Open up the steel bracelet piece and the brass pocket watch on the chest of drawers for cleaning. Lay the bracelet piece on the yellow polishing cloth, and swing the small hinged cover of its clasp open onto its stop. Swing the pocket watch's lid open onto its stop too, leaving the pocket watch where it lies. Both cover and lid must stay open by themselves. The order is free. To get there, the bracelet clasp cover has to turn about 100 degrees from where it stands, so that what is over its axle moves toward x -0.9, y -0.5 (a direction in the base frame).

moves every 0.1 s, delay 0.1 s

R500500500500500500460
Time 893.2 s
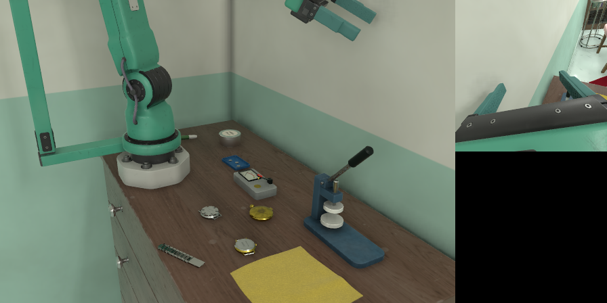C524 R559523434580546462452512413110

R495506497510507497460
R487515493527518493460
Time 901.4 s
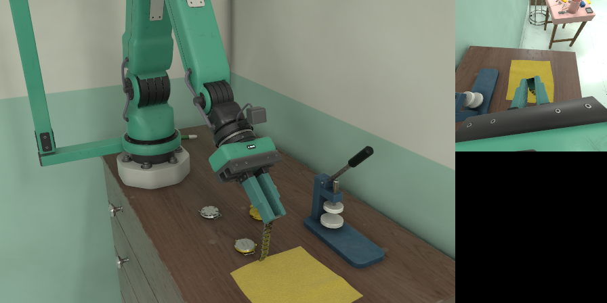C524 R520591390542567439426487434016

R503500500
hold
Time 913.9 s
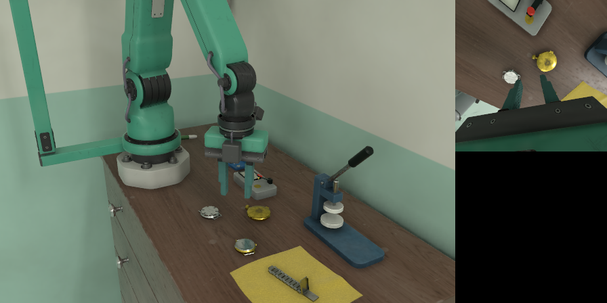C524 R504602430500600500596500474037

R504501502
R505500503
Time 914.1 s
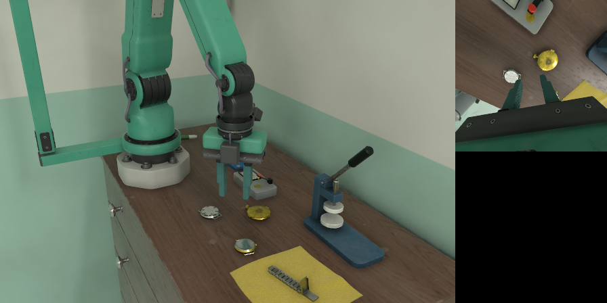C524 R504603430500600500596500474037

hold
R502500501
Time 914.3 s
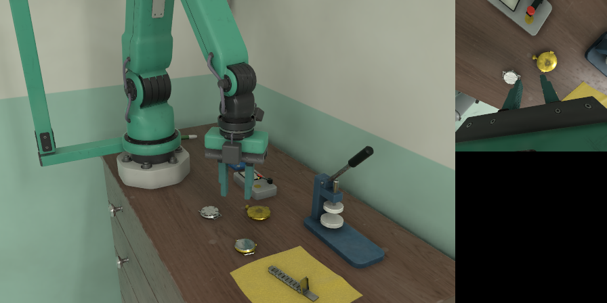C524 R505603431500600500596500474037

hold
hold
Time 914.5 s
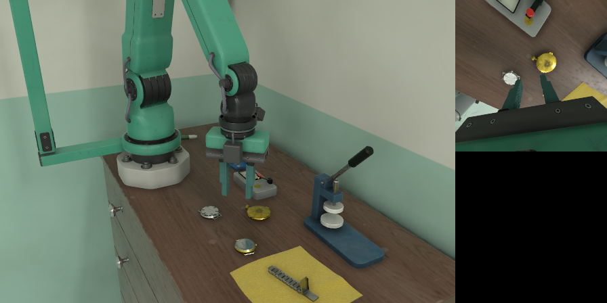C524 R505603431500600500596500474037

hold
R507502505501496501504
R515503510503492503500
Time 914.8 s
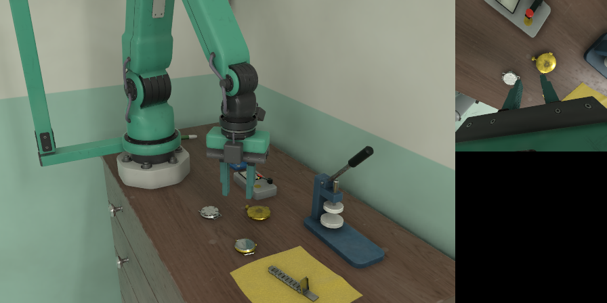C524 R505603431500600500596500474037

R523505515504488505500
R527506517505486506500
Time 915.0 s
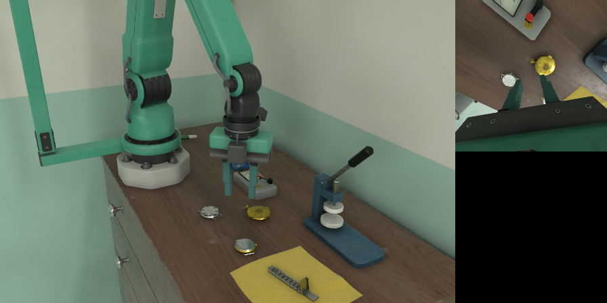C524 R507603432498600501597502478040

R525506516504487505500
R520505513503490504500
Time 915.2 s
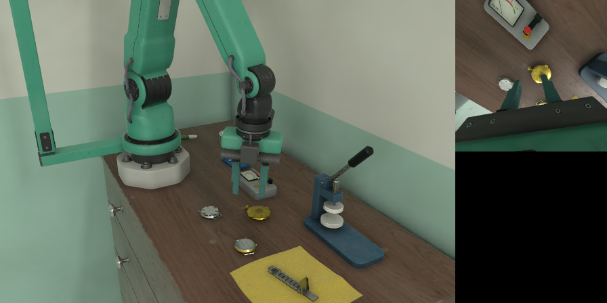C524 R512604435495600504599506486041

R511504507502494503500
R505504503
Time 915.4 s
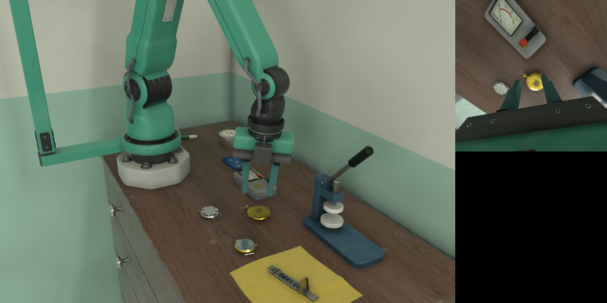C524 R516605438492599506599509493041

R501503500501499501500
hold
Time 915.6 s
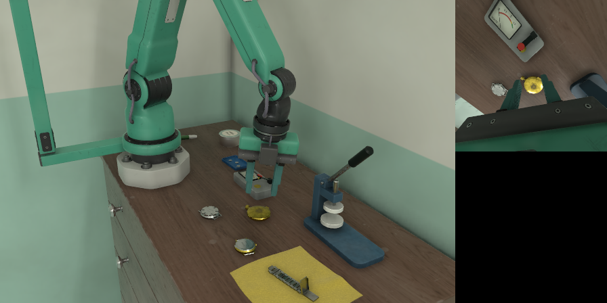C524 R517606439490599507599510495041

hold
hold
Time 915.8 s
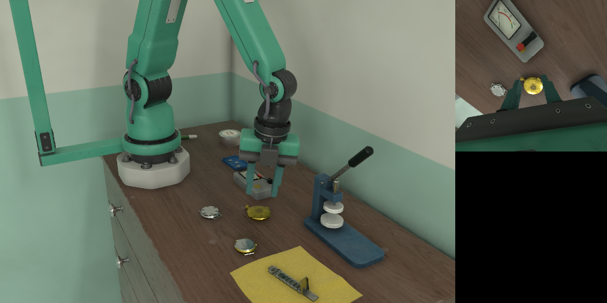C524 R518606439490599507599511496041

R499507500501500501500
R499514500502500503500
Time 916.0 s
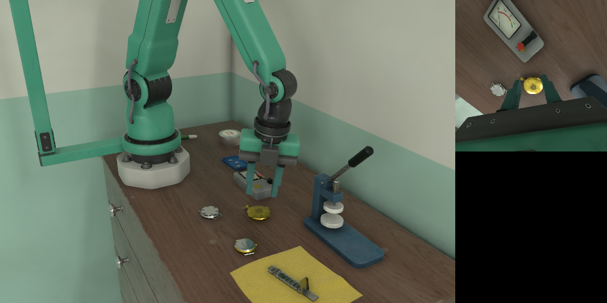C524 R518606439490599507599511496041

R499518500502500503500
R499516500
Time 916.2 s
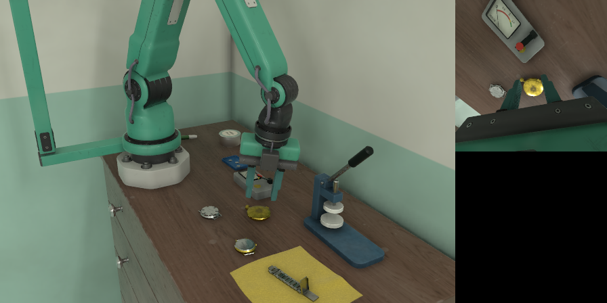C524 R517609439488599509599513496041

R498512500501501501500
R496509500
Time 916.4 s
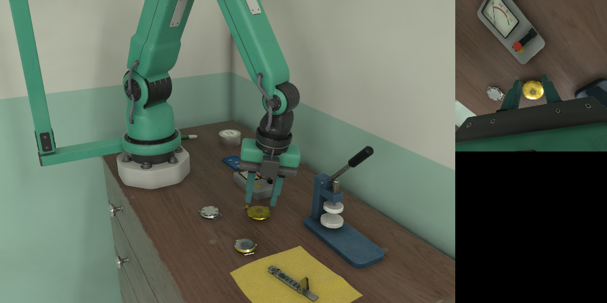C524 R517612439487599509599514496041

R496509500
R497511500
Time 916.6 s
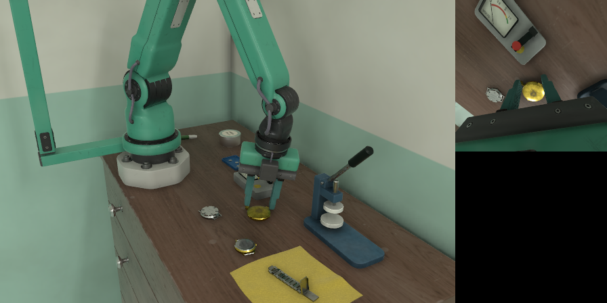C524 R517614439487599510599514495041

R499509500
hold
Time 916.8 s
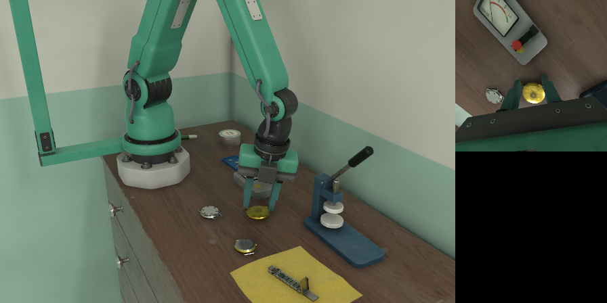C524 R516614439486599510599514495041

hold
hold
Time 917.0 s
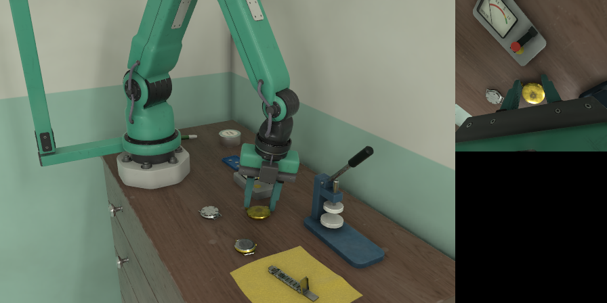C524 R517614439486598510599515495041

hold
hold
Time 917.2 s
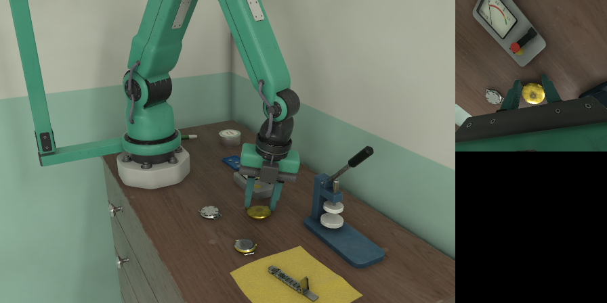C524 R517614439486598510599515495041

hold
R496507497499501499497
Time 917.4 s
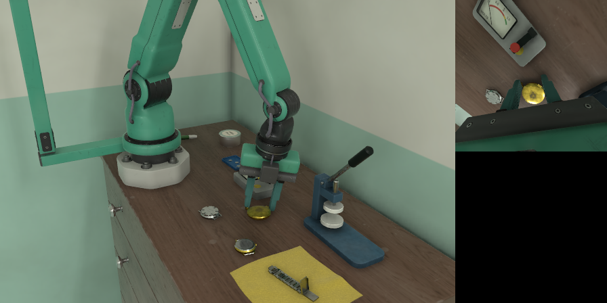C524 R517614439486598510599515495041

R496507497499501499496
hold
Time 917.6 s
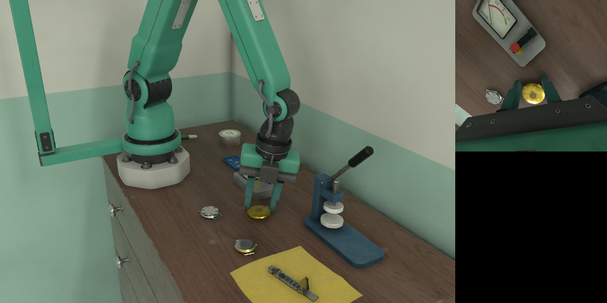C524 R517614439486598510599515494041

R497507497
hold
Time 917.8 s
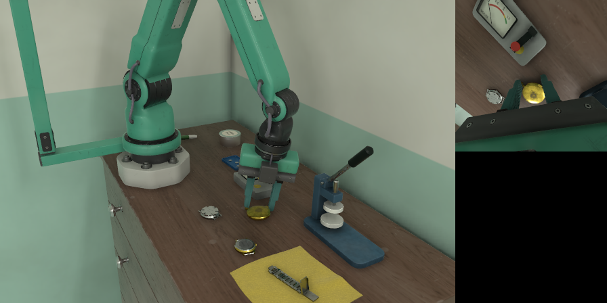C524 R516614439486598510599515494039

hold
hold
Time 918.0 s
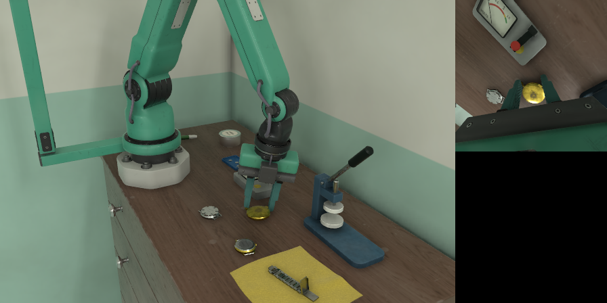C524 R516614439486598510599515494040

hold
hold
R498507499497499495500
